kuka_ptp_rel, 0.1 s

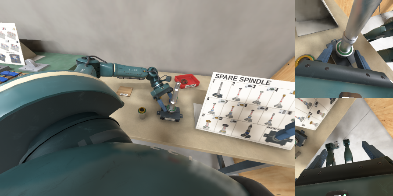R joints 110 44 -88 113 -70 98 -109, 387 -155 274, 0 0 -100, 0 -100 0, 110. L joints 61 67 -80 95 -47 62 -89, 422 227 73, -6 -79 -62, -100 7 0, 68. Torso joints 335. Base. Head 46 46. Camera 85 58 504, 48 50 -72, 72 -69 0

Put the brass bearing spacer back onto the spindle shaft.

R: PTP_REL {A1 0.00, A2 0.00, A3 0.00, A4 -0.05, A5 0.01, A6 0.02, A7 -0.04}
L: PTP_REL {A1 -0.22, A2 -0.01, A3 0.71, A4 -3.83, A5 0.95, A6 3.05, A7 -2.60}
